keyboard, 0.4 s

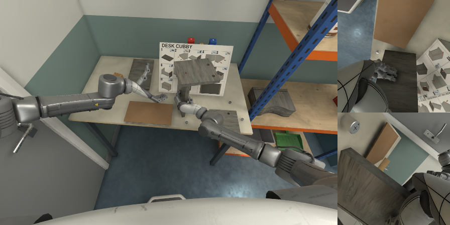R 73 657 560, -17 1 99, -99 1 -17, 11, tips 16 34 134, 25 61 135, 7 61 135, -11 61 131. L -55 535 549, 71 -7 70, -42 -85 33, 104, tips 6 36 117, 25 -137 117, 7 -138 117, -12 -138 113. Base. Head -5 56. Camera 1585, 0 83 56, 100 0 0

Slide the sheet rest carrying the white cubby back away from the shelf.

R> x11 L> a14 f3 s3 k10 q11 l6
